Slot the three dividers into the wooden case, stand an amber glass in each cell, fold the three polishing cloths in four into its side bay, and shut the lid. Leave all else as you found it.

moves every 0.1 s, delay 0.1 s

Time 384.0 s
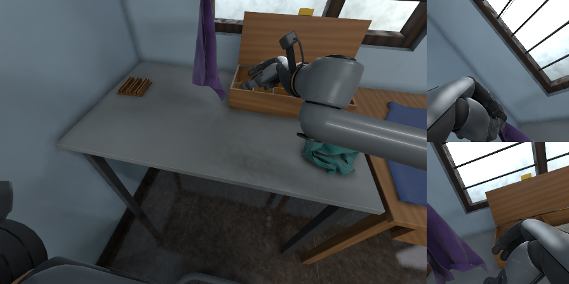C549 R521568362430556544552499585037t517520623i526573625m506573625r487540567e614556268 L496517381478585547537552423000t516454621i524446624m506452621r486457557e432505306 E512549

R494500500
hold
hold
hold
hold
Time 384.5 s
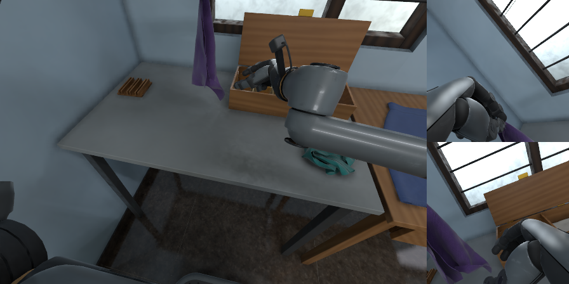C549 R519568362430554546555500584036t517520623i526573625m506573625r487540567e613558270 L496517381477585547538552424000t516454621i524446624m506452621r486457557e432505306 E512549

hold
hold
hold
hold
hold
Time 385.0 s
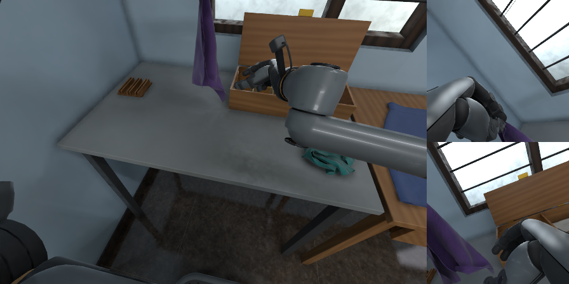C549 R519568362430554546555500584036t517520623i526573625m506573625r487540567e613558269 L496517381477585547538552424000t516454621i524446624m506452621r486457557e432505306 E512549

hold
hold
hold
hold
hold
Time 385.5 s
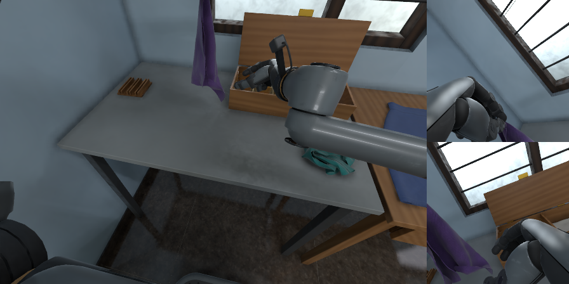C549 R519568362430554546555500584036t517520623i526573625m506573625r487540567e613558269 L496517381477585547538552424000t516454621i524446624m506452621r486457557e432505306 E512549

hold
hold
hold
hold
hold
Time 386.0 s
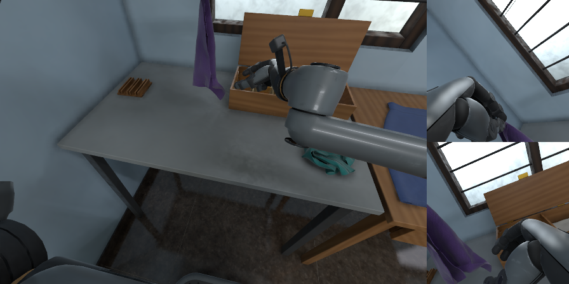C549 R519568362430554546555500584036t517520623i526573625m506573625r487540567e613558269 L496517381477585547538552424000t516454621i524446624m506452621r486457557e432505306 E512549

hold
hold
hold
hold
hold
hold
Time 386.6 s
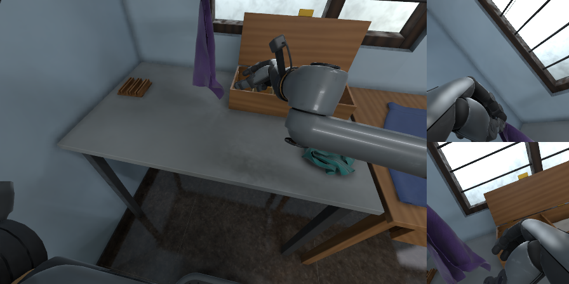C549 R519568362430554546555500584036t517520623i526573625m506573625r487540567e613558269 L496517381477585547538552424000t516454621i524446624m506452621r486457557e432505306 E512549

hold
hold
hold
hold
hold
